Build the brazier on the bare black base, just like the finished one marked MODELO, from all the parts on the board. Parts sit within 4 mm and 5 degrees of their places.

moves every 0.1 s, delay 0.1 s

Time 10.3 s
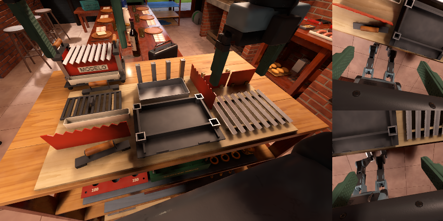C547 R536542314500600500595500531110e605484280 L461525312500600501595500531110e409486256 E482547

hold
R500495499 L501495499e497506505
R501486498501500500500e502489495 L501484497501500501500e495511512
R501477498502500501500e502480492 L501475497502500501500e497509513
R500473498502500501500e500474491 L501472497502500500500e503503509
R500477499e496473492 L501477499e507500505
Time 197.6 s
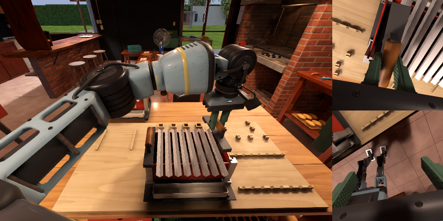C534 R582549286500600500596500471110e614489217 L540576337499600501401499489021e467533318 E517534

L512510493500505499500
L504508498
hold
hold
hold
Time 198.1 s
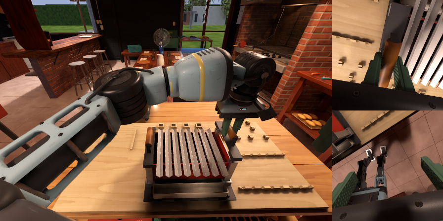C534 R582549286500600500596500471110e614489217 L547579333500600502400500499021e472534315 E517534

L499504499500500499500
L498510498499500498500
L498514498
L499514500
L501509500
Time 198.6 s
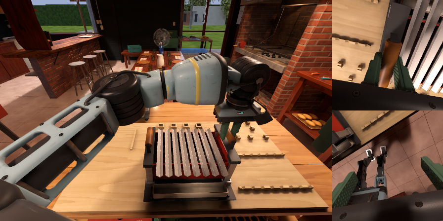C534 R582549286500600500596500471110e614490217 L547584332502600501400502499021e470537317 E517534

hold
hold
hold
L500501500500500500511
hold
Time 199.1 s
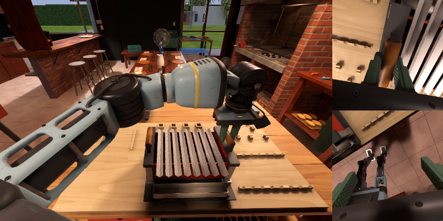C534 R582549286500600500596500471110e614490217 L547585332502600501400502499023e471538317 E517534

L500500500
hold
L500495500
L500487500
L499478499
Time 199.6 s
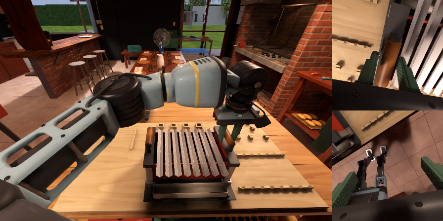C534 R582549286500600500596500471110e614490217 L547583332502600501400502499032e471536317 E517534

L498472498
L493467494500500500538
L485466487
L479468483
L478471484
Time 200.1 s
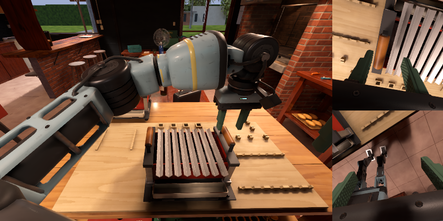C534 R582549286500600500596500471110e614490217 L541565327502600501400502499063e465527317 E517534

L483477487
L488484490e489485500
L493491494e492487498
L497496498
hold
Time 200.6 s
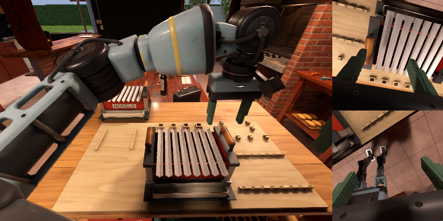C534 R582549287500600500596500471110e614490218 L535558323502600501400502499070e460522318 E517534

hold
hold
hold
hold
hold
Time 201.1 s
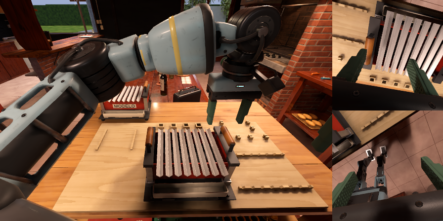C534 R582549287500600500596500471110e614490218 L535558323502600500400502499070e460522317 E517534

hold
hold
hold
hold
hold
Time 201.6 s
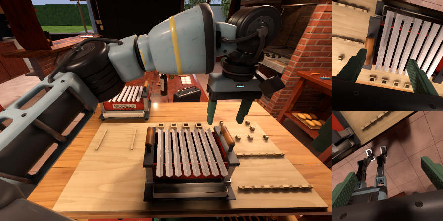C534 R582549287500600500596500471110e614490218 L535558323502600500400502499070e460522317 E517534

done
